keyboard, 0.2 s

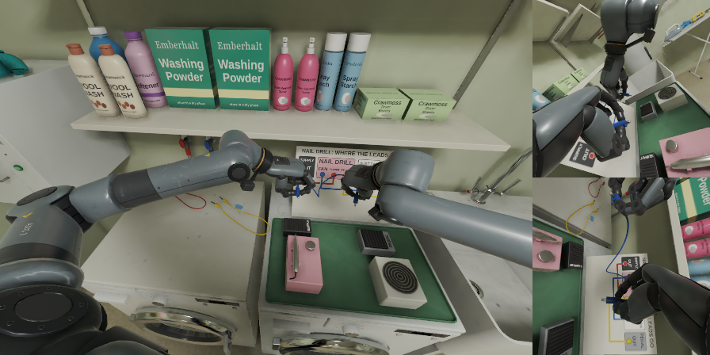R 270 421 404, 44 87 24, -60 9 79, 0, tips 19 41 122, 25 63 123, 6 44 75, -13 40 67. L 91 403 390, 32 95 2, -93 31 -16, 0, tips 18 -33 106, 25 -55 110, 6 -45 64, -14 -43 56. Base. Camera 703, 0 66 75, 100 0 0

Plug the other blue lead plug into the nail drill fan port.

R> d42 f18 s3 k3 e9 j6 L> d56 f11 s8 q5 l3 x1 thumb -1 0 1 index -1 1 -1
